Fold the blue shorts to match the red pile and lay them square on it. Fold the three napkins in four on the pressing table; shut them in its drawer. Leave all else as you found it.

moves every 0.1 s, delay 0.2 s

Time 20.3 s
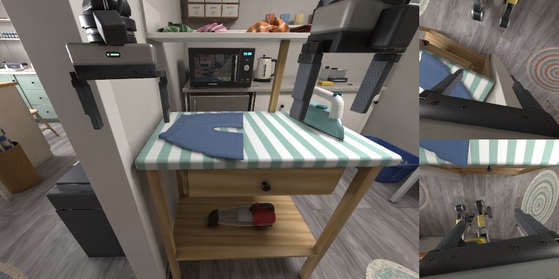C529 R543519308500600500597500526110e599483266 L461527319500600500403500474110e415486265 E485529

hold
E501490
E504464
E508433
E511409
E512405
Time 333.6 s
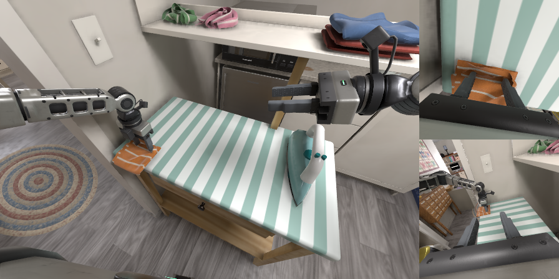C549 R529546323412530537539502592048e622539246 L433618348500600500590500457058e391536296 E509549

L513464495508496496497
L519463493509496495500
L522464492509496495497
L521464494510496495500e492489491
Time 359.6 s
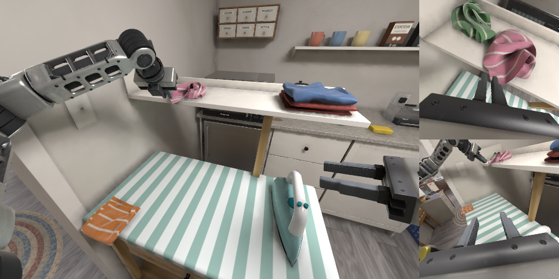C532 R552553307425530559563502578048e621547209 L461538390505567574600500493011e401524311 E526532

R499500501 L524500503500504500500 B500500522
L525500503500504500500 B500500523
R499500501 L526500503501504500500 B500500523
L526500502501504499500 B500500523
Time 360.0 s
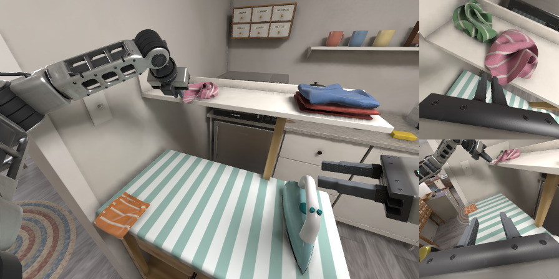C532 R552553308425530559562502579048e621547210 L471538391510567573599500486011e407523315 E526532

L527500501500505499500 B500500524
L527500501500505500500 B500500524
R500500500500499500500 L527500501500504500500 B500500524
L528500501500505500500 B500500524
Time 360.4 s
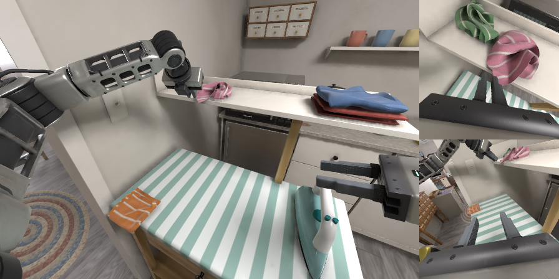C532 R551553308425530559562502579048e621547210 L483538392515567573598500480011e414522319 E526532

R500500500500500500500 L528500500500505500500e517495506 B500500524
L528500499500505500500e517493505 B500500523
L528499499500504500500e518496505 B500500522
R501500499 L527500499500504500500 B500500521
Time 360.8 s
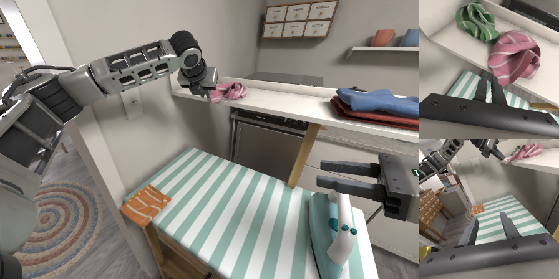C532 R551553308424530558561502579048e621547210 L495538392520567571596500473011e422520322 E526532

L526501498500505500500 B500500521
R501500500 L525500497500505500500 B500500520
R501500500500501500500 L524500497500504500500 B500500519
R501500499 L524500497500504500500 B500500518
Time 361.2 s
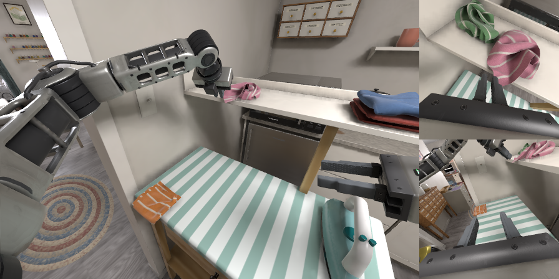C532 R551552308424530558561502579048e621547210 L507538392525567570594500466011e430519325 E526532

R501500499 L522500497500504500500 B500500517
R502500499 L521500497500503500500 B500500516
R502500499 L520500497500503500500 B500500515
R502500499500501500500 L518500497500503500500 B500500513
